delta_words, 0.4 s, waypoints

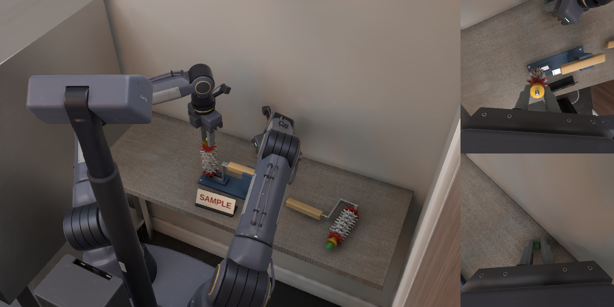R 66 1175 1237, -19 87 46, 93 0 38, 14. L -116 1012 1116, 0 100 0, 63 0 -78, 27. Base. Camera 1192, -3 69 72, 100 4 0

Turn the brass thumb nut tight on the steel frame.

R right 0 tipaway 0 close 14 L down 1 near 1 cw 14 open 11 B500500500
